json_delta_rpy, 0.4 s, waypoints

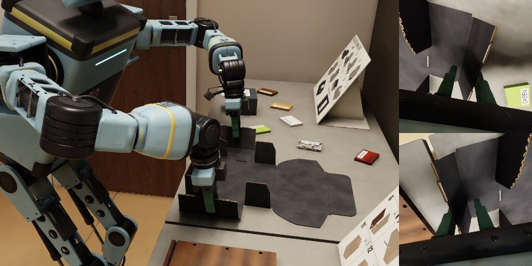R 513 -170 57, 12 13 -98, -11 99 12, 33. L 469 251 58, 14 -9 -99, -11 99 -11, 33. Base. Camera 762 -1033 669, -28 86 -43, 95 32 1

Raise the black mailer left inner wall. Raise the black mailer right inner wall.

{"right": {"position": {"x": -1.6, "y": 5.3, "z": 4.1}, "rotation": {"roll": -5.6, "pitch": -4.9, "yaw": -0.1}, "grip": 0.00}, "left": {"position": {"x": 0.3, "y": -6.1, "z": 4.3}, "rotation": {"roll": 6.5, "pitch": -3.5, "yaw": 0.1}, "grip": 0.00}, "base": {"forward": 0.0, "left": 0.1, "turn_left": 0.0}}
